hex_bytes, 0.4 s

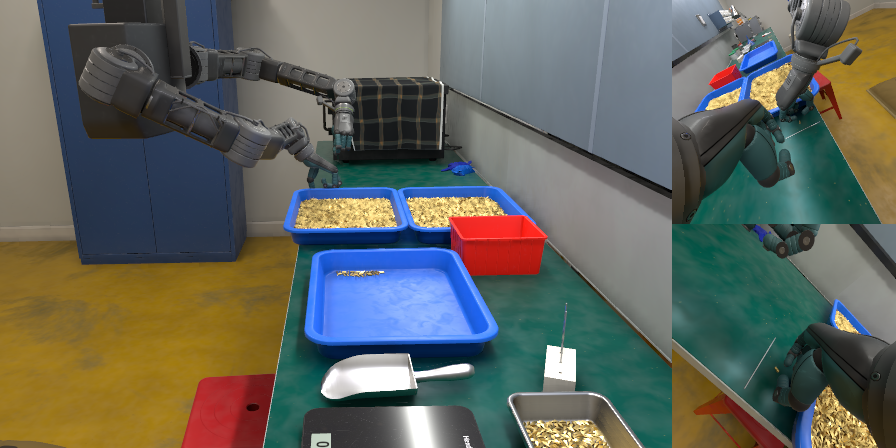R -43 472 1761, 1 100 -7, 99 1 17, 7, tips 17 31 106, 18 63 108, 6 43 74, -10 40 66. L -8 376 1901, -17 99 -3, -13 1 99, 5, tips 18 -33 106, 18 -62 108, 6 -44 74, -10 -40 66. Base. Camera 488, -1 31 95, 100 2 0

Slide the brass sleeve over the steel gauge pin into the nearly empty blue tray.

82181F868800800800EC3800800800800800800800800800800800800800800800800800800F30800800800800800800800800800800800800800800800
